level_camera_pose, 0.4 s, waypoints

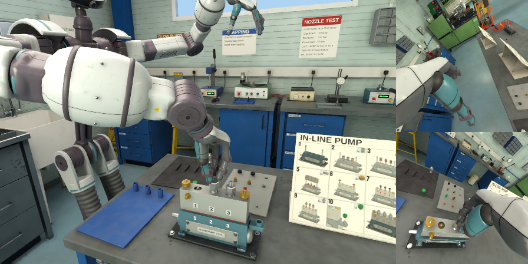R 34 325 594, 1 100 -1, 67 0 74, 8, tips 21 44 154, 33 73 155, 9 72 155. L 219 -91 1191, -1 100 0, -99 -1 10, 119, tips 21 14 152, 30 -130 154, 6 -130 154. Base. Camera 540, -1 32 95, 100 3 0
R508581398501600499567500574008t500500500i500500500m500500500 L555477548499600500401499510119t500500500i500500500m500500500 B500500500

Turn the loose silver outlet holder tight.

R509581398500600500501500600008t499500500m501501501 L555478548 B500500499
